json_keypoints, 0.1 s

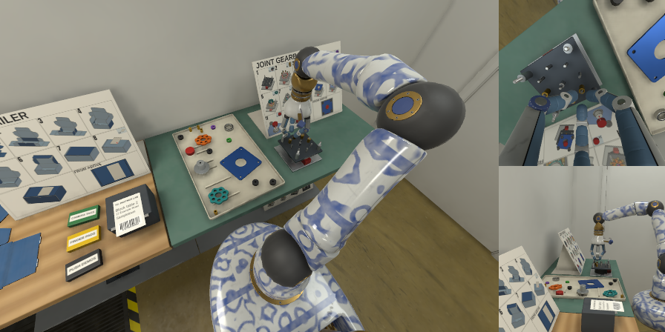R 414 -263 109, 0 0 -100, 87 50 0, 16, tips 0 -16 146, 14 8 146, -14 8 146. Base. Camera 6 118 613, 54 -27 -80, -45 -89 0
{"arm": {"points": [414.2, -262.6, 228.9, 398.7, -271.8, 108.9, 429.8, -253.8, 108.9], "thumb": [0.0, -15.6, 146.4], "index": [13.9, 7.8, 146.3], "middle": [-14.1, 8.2, 146.3]}, "base": [0.0, 0.0, 0.000]}

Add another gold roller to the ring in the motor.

{"arm": {"points": [414.3, -262.7, 234.6, 398.8, -271.8, 114.7, 429.8, -253.8, 114.6], "thumb": [0.0, -15.7, 146.3], "index": [14.1, 7.8, 146.3], "middle": [-14.2, 8.4, 146.3]}}
